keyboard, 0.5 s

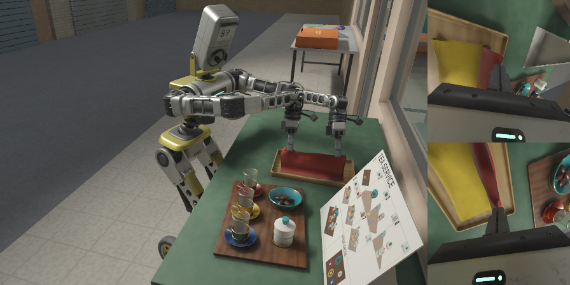R 317 644 1222, -3 96 -26, -29 -26 -92, 2. L 495 645 1166, -2 85 -53, -26 -52 -81, 2. Base. Camera 755, 0 45 89, 100 0 0

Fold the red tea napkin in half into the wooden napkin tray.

R> d6 f19 w21 x1 L> d7 f18 w21 i4 l1 x1
